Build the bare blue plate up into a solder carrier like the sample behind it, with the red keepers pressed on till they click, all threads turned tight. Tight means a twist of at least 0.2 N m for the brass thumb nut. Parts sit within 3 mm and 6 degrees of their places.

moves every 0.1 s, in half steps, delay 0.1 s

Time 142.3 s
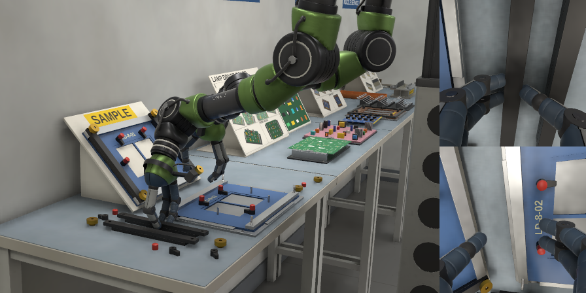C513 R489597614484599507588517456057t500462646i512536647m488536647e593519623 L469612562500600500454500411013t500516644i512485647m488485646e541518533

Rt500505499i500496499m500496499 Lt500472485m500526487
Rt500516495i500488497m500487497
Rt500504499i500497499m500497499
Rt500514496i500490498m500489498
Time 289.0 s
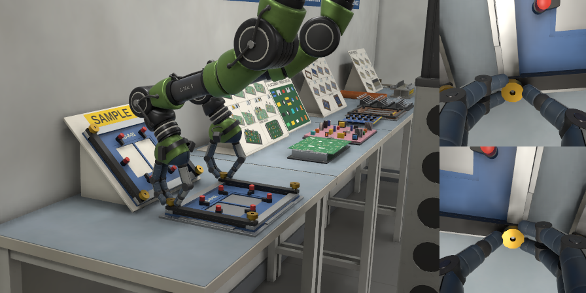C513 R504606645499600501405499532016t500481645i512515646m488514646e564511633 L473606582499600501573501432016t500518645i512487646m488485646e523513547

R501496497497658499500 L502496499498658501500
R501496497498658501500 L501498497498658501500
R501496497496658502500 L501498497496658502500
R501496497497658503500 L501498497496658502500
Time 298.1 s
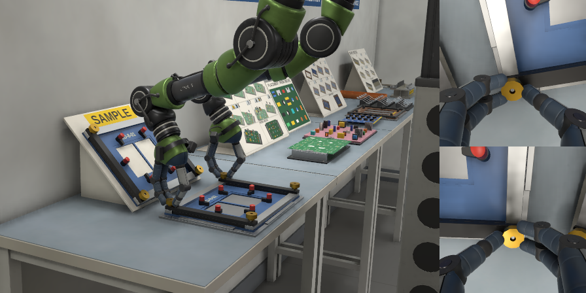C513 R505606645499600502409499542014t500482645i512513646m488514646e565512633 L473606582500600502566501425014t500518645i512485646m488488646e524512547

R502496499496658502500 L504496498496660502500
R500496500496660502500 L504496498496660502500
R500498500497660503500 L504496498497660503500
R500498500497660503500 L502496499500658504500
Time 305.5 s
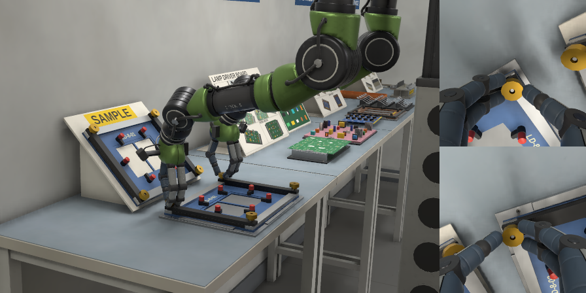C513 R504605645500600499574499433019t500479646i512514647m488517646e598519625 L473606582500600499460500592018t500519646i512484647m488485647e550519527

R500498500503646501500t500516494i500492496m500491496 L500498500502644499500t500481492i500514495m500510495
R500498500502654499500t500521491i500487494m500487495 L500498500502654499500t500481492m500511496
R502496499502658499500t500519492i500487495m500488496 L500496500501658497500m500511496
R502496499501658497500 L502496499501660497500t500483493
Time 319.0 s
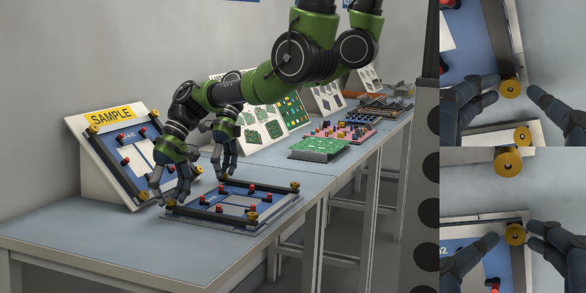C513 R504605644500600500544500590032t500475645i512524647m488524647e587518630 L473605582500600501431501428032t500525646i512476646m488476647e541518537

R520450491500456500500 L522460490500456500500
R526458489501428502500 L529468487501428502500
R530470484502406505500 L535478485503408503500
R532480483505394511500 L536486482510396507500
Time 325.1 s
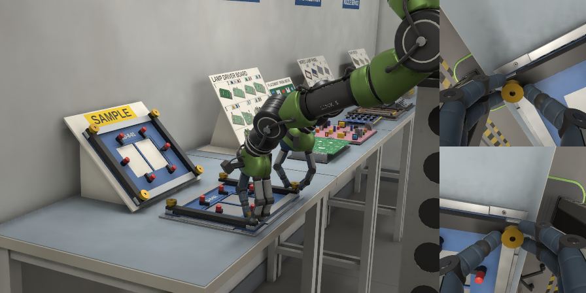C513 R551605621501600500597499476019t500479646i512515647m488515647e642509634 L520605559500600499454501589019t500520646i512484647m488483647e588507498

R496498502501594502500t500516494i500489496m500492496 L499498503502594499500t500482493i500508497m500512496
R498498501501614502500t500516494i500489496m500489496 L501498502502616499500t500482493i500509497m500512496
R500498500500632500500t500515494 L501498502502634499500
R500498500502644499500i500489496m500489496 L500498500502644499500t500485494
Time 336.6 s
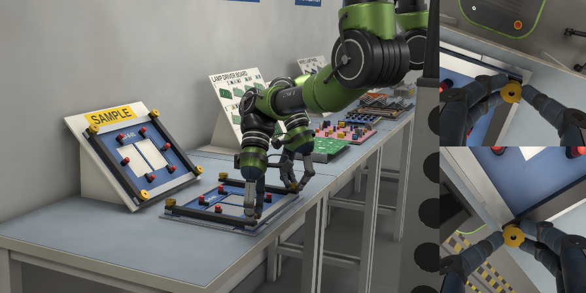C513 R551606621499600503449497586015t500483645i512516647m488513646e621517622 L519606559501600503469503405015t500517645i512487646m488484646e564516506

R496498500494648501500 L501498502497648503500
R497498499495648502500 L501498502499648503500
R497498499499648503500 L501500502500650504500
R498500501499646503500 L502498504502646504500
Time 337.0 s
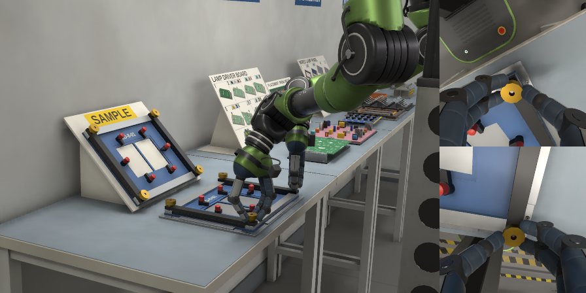C513 R551606621501600501529499596015t500483645i512517647m488514646e630514617 L519606559501600500409501459015t500517645i512487646m488484646e565513496

R498498501501630502500 L503498503503630501500
R501500502499610503500 L503498503503610501500
R501500502500594504500 L503500501503594501500
R501500502500582504500t500512495i500488495m500491496 L503500501504582500500
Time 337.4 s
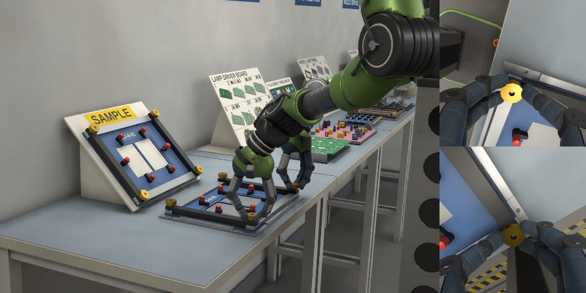C513 R551606621502600500585498553015t500483645i512517647m488513646e640511619 L520606559501600498404501529015t500517645i512487646m488484646e571509489

R500498500501570502500t500513495 L501498502504570500500
R499498498501556502500t500514494 L500498500505554502500
Rt500515494 L498498501503534503500
R500498500499518503500t500511496i500491497m500494498
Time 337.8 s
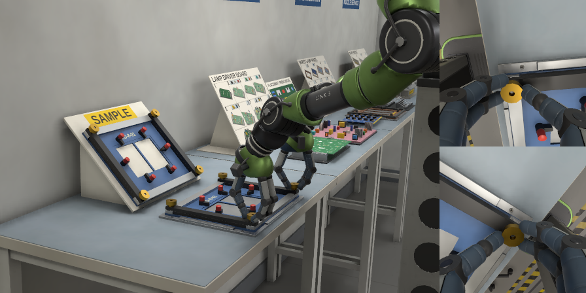C513 R551606621501600500598499518015t500482645i512516646m488513646e643509626 L520606559500600499422501563015t500517645i512487646m488484646e580507491

R500498500t500510497 L501498502
Rt500511496
Rt500510496
Rt500509497i500492497m500495498 Lt500488496i500509497m500510497
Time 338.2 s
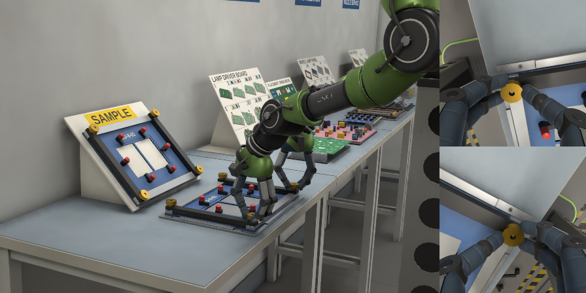C513 R551606621500600500599500513015t500482645i512516646m488513646e644509627 L520606559500600499425500566015t500517645i512487646m488484646e582507492

Rt500504499i500497499m500498499 L501498502502498499500t500495499i500504499m500504499
R500498500500496500500t500499500i500501500m500501500 L501498502502496499500t500501500i500499500m500499500
R501498502502484499500t500498500i500502500m500502500 L503498501500484500500t500502500i500498500m500498500
R501498502502468499500t500497500i500503500m500503500 L503498501500468500500t500503500i500497500m500497500
R501498502500448500500t500496500i500504500m500504500 L502498499500450500500t500503500i500496500m500496500
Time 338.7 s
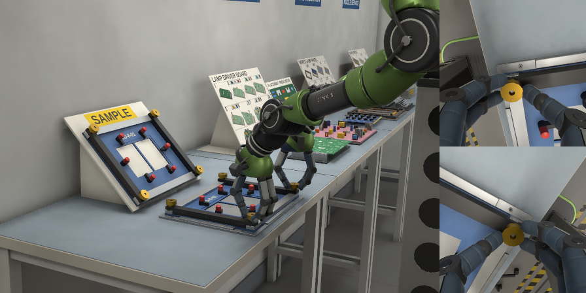C513 R551605621500600500599500515019t500480645i512518647m488515646e644509627 L520606559500600500423500564019t500519645i512485647m488482647e582507491

R500498500500434500500t500494500i500505500m500508500 L500498500500434500500t500505500i500492500m500495500
R497496499498424501500 L498496501500424500500t500506500m500496500
R496496500499412503500t500498500 L496496502501412502500t500504500
R496496500498392501500 L496496502501392502500t500501500
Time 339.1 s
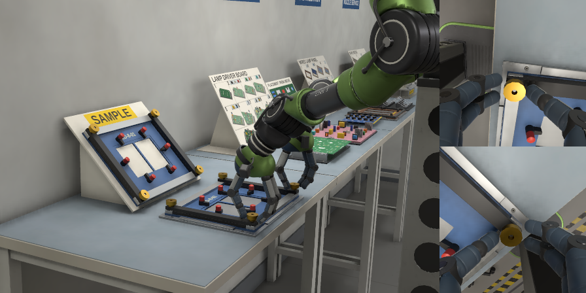C513 R551605621501600501589499546030t500475646i512523647m488521646e642510621 L520605559501600500407501537030t500525646i512478647m488478647e575508488

R496498502498372501500t500501500m500501500 L499498503501372502500t500499500m500499500
R498498501498360501500 L499498503500358500500
R498498501500354500500 L501498502499354498500
R501498502502352499500 L501498502498352496500
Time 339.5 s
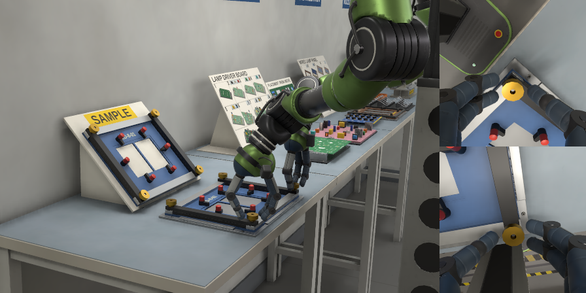C513 R551605621500600501543499590032t500475645i512524647m488523646e634513616 L520605559500600502404501473032t500526646i512476647m488476647e566511492

R501498502504350498500 L502498499500352496500
R503500501506350499500 L504500498502350495500
R503500501507350501500 L504500498505350496500
R504500500507352501500 L504500498506352495500
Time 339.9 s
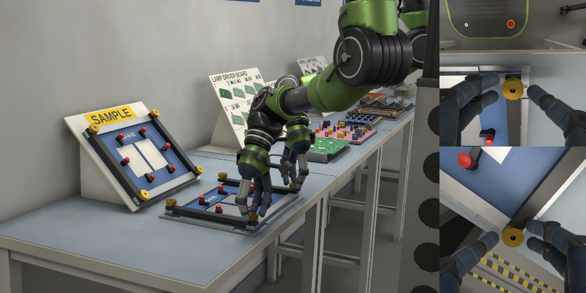C513 R550605621497600502462497592031t500475645i512524647m488523646e624516621 L520605559500600503455503411032t500525646i512476647m488476647e564515502

R503498501505352502500 L504498498505352498500
R504498500505352502500 L504498498504352498500
R503498501503352501500 L504498500502352499500
R503500501502352499500 L503500501501352497500
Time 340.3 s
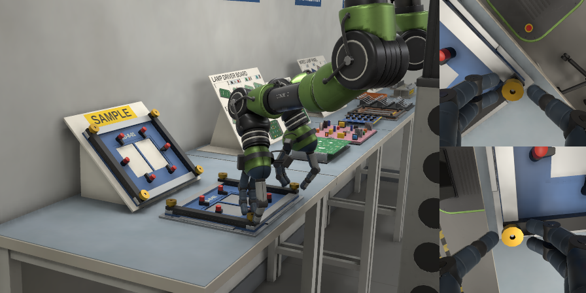C513 R551605622493600502406493534031t500475645i512524647m488523646e619518625 L520605559497600506536507407032t500525646i512476647m488476647e565517509

R500500500501352497500 L503500501499352498500
R500500500502352495500 L501498502498352496500
R500498500504352494500 L500498500499352494500
R502498499506352495500 L500498500500352491500
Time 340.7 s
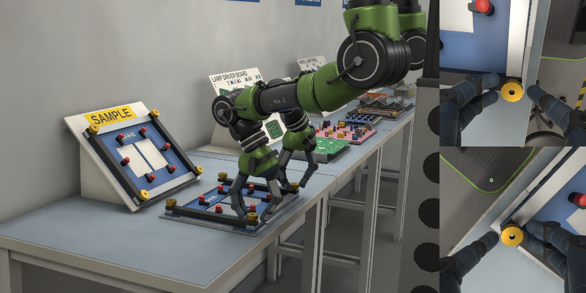C513 R551605622494600497412493453031t500475645i512524647m488523646e618518628 L520605559494600502593507464032t500525646i512476647m488476647e568517512

R502498499507352497500 L502498499502352490500
R502498499508352499500 L502498499503352492500
R502500499508352499500 L502498499504352494500
R500498500507352501500 L502500499503352497500
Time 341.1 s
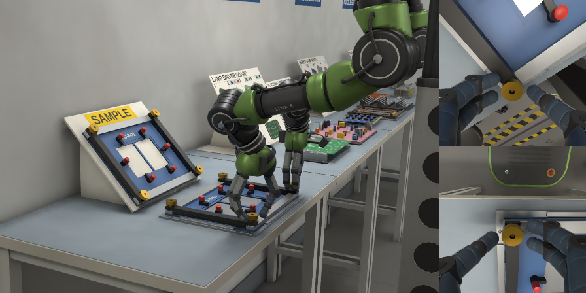C513 R550605622499600497475497403031t500475645i512524647m488523646e622517632 L520605559498600499589502545032t500525646i512476647m488476647e575515513

R502500499505352502500 L502500499504352498500
R502498499501352502500 L500500500503352501500
R502500499501358502500 L502498499503358501500
R502500499499378503500 L502498499501378502500
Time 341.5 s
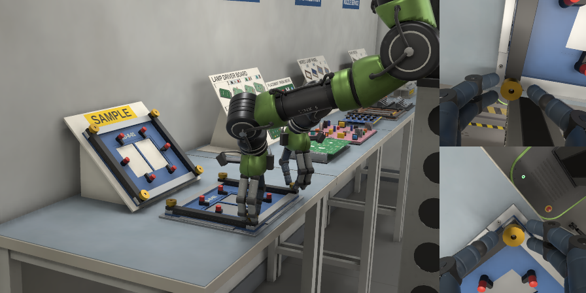C513 R550605622501600500555499417031t500475645i512524647m488523646e631513638 L520605560501600499526501596032t500525646i512476647m488476647e586512511

R500500500499398503500 L501500497501398502500
R499500498497412503500 L499500498499412503500
R497500499499422503500 L497502499502422504500
R497500499499432503500 L498502501502434504500
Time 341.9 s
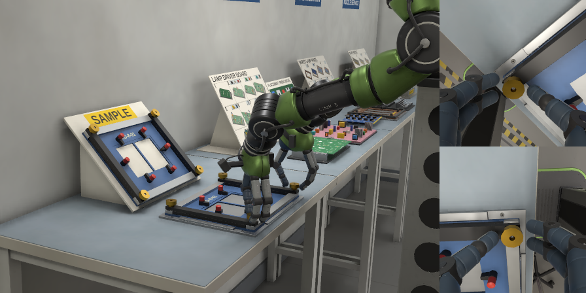C513 R551605622502600500594498466031t500475645i512524647m488523646e640510636 L520605559502600499464502593032t500525646i512476647m488476647e589508502

R496500502500450504500 L497500503502450504500
hold
R499500503499486503500 L500500504501486502500
L501500502
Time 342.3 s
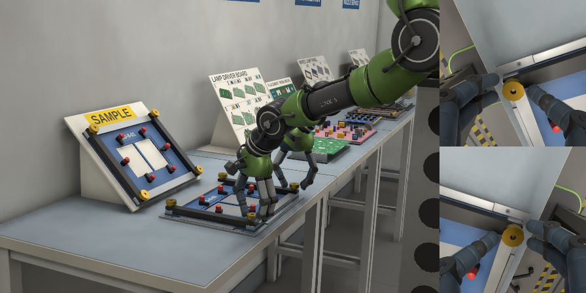C513 R550605622500600500600500497031t500475645i512524647m488523646e643509631 L520605559500600500437500577032t500525646i512476647m488476647e586507494

R500500500
hold
hold
R500500500500502500500t500504500i500496500m500496500 Lt500496500i500505500m500504500
R500500500500504500500t500505500i500495500 L500500500500502500500t500495500m500505500
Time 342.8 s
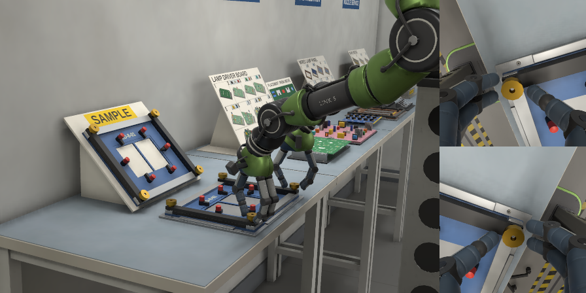C513 R550605622500600500600500499031t500475645i512524647m488523646e644509630 L520605560500600500435500576032t500525646i512476647m488476647e585507494

R500500500500506500500t500505500i500495500m500496500 L500500500500506500500t500495500i500505500m500505500
R500498500500512500500t500505500i500495500m500496500 L500500500500512500500t500495500i500505500m500505500
R500500500500522500500t500505500i500495500m500496500 L500500500500522500500t500495500i500505500m500505500
R500500500499536498500t500500499i500495500m500496500 L501500497500536500500t500499500i500505500m500505500
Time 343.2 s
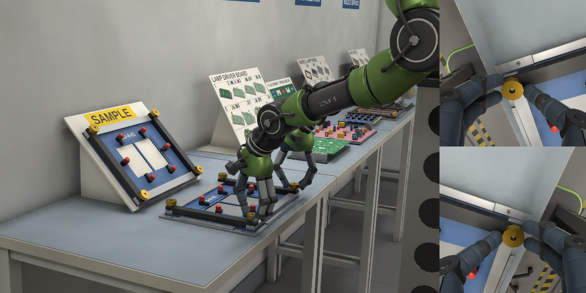C513 R550605622500600500600500496022t500480646i512518647m488519646e643509630 L520605560500600500437500578022t500520646i512482647m488481647e585507494

R502500499501552497500t500499500i500499500m500495500 L501500497499554498500i500501500m500505500
R500500500502568499500t500503499i500499499m500499500 L502500499502568499500t500494498i500503499m500502499
R498498501503578501500t500510498i500496499m500497499 L502500504502578499500t500487496i500507497m500505498
R498498501501594502500t500515495i500491497m500493497 L500498504503594501500t500482493i500511496m500508496
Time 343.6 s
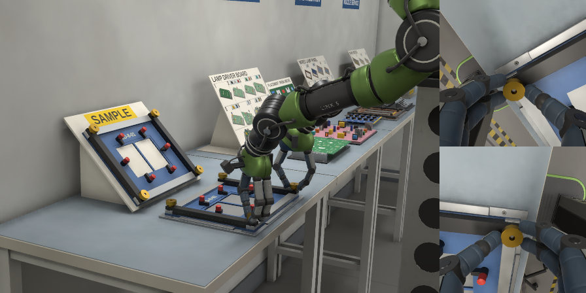C513 R551605622501600500596499472019t500479646i512516647m488515647e641510635 L520605559500600499459501591019t500521646i512484647m488486647e589508500

R498498501501616502500t500510497i500494498m500495498 L499498503502616499500t500483493i500512495m500509496
R500500500501634502500t500510496i500493497m500494497 L501498502502634499500i500513495m500510496
R500498500500644500500t500510496i500492497 L500498500502644499500t500485494
R500498500499646498500t500512495i500491496m500493497 L502498499500646500500
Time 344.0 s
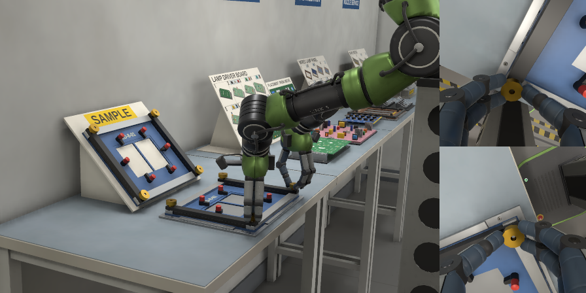C513 R551605622500600499563499423015t500482645i512515646m488515646e633513639 L520606559500600499517501599015t500517645i512484647m488486646e587511510

R500498500497648499500t500513495i500490496m500492497 L502498499498648501500
R502498499495648498500t500514495i500488496m500490497 L502498499497648503500
R502498499494648501500 L502498499495648504500
R502498499494648501500 L502498499496648506500
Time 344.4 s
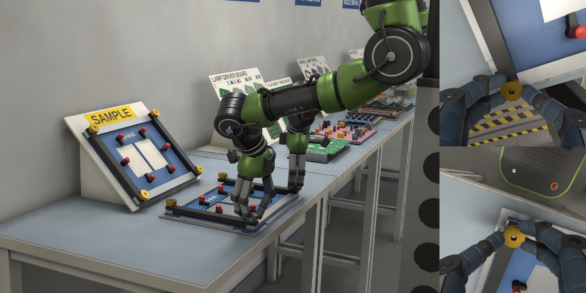C513 R551606622499600498486498401015t500483645i512515646m488515646e624516634 L520606559497600500584502555015t500517645i512484647m488486646e577515513

R501498497495648502500 L502498499498648505500
R501498497495648502500 L500498500500648504500
R501498497496648502500 L500498500500650504500
R500498496496650502500 L500498500500650504500
